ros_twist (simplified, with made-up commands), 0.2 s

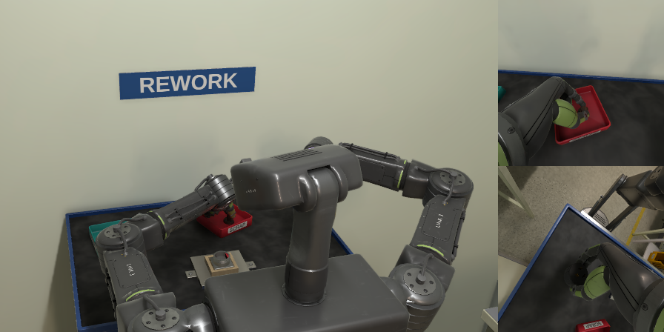R 480 -240 66, 53 -3 -85, -84 9 -53, 40, tips 15 17 124, 24 73 125, 6 71 125, -10 43 56, -22 42 51. L 659 -80 34, 22 -52 -83, -91 -40 1, 2, tips 16 -34 124, 17 -57 126, 7 -45 63, -10 -43 56, -22 -42 51. Base. Camera -625 340 867, 84 -31 -45, -32 -95 6

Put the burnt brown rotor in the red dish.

right_twist: {linear: {x: 0.000, y: 0.000, z: 0.000}, angular: {x: 0.00, y: 0.00, z: 0.00}}
right_gripper: {position: 0.025}
right_thumb: {thumb_x: 0.000, thumb_y: 0.000, thumb_z: 0.000}
right_index: {index_x: 0.000, index_y: 0.000, index_z: 0.000}
right_middle: {middle_x: 0.000, middle_y: 0.000, middle_z: 0.000}
right_ring: {ring_x: 0.000, ring_y: 0.000, ring_z: 0.000}
right_little: {little_x: 0.000, little_y: 0.000, little_z: 0.000}
left_twist: {linear: {x: 0.000, y: 0.001, z: 0.005}, angular: {x: 0.00, y: 0.00, z: 0.13}}
left_gripper: {position: 0.000}
left_thumb: {thumb_x: -0.006, thumb_y: 0.041, thumb_z: 0.011}
left_index: {index_x: -0.008, index_y: -0.046, index_z: 0.016}
left_middle: {middle_x: 0.000, middle_y: 0.000, middle_z: 0.000}
left_ring: {ring_x: 0.000, ring_y: 0.000, ring_z: 0.000}
left_little: {little_x: 0.000, little_y: 0.000, little_z: 0.000}
cmd_vel: {linear: {x: 0.000, y: 0.000}, angular: {z: 0.00}}
